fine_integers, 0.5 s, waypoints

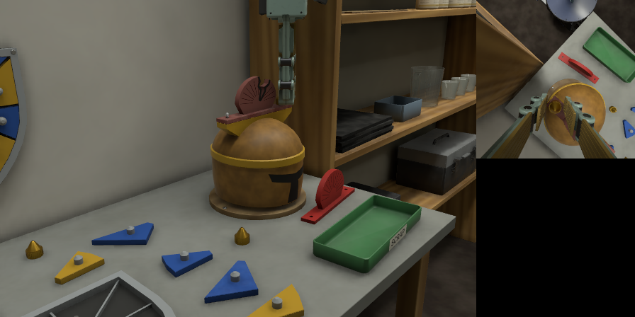R 696 440 237, 0 0 -100, -58 82 0, 39. Camera 49 1241 420, 68 -67 -32, -71 -71 -3
69573,44050,23659,9548,-29927,-24,3924

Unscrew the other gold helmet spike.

69805,43727,23652,15099,-27547,-16,926
